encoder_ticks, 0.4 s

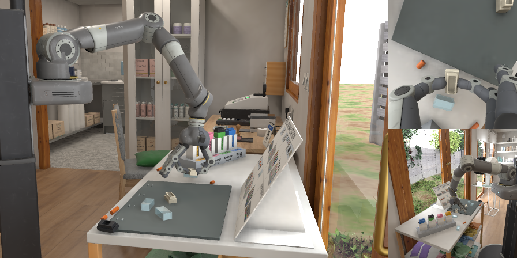R joints -18 71 -48 107 53 50 110, 482 -215 35, -15 -10 -98, -97 19 13, 20, tips 0 -24 157, 30 101 174, 0 19 159, -30 101 174. Torso joints 891. Base. Camera -69 -1455 438, 41 90 -17, 91 -41 1
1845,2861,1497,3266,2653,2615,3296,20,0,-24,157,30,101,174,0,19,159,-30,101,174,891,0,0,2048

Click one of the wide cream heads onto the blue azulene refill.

1838,2846,1486,3275,2635,2626,3298,6,0,-12,151,30,95,176,0,-1,148,-30,95,176,891,0,0,2048
